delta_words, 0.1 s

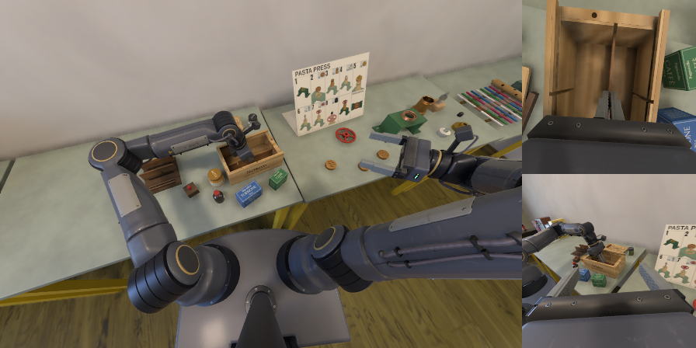R 299 376 300, -84 21 49, 52 6 85, 110. L -47 601 432, 28 95 14, 43 0 -90, 3. Base. Camera 650, 0 86 51, 100 0 0

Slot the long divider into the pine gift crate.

R right 0 L down 1 tipaway 0 open 15 B500500500
